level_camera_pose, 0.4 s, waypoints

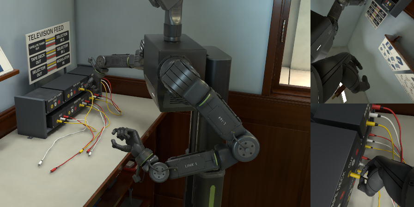R -362 751 2126, -71 59 -40, 22 71 67, 0, tips 12 30 90, 15 46 93, 6 37 55, -8 34 50, -17 33 45. L -129 600 1252, -89 -41 -22, 2 43 -90, 11, tips 14 -23 91, 14 -56 92, 6 -37 63, -8 -34 56, -18 -33 50. Base. Camera 892, 1 36 93, 100 -3 0
R409688782429559460522571567000t500500500i500500500m500500500r500500500l500500500 L468650563411459478502543410011t500500500i500500500m500500500r500500500l500500500 B500500500

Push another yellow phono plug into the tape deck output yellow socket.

R407687782429558460521571567000t506520486i505479483m500501498r499501498l500502498 L467650563411459478502543410011t500501500r500500499l501500499
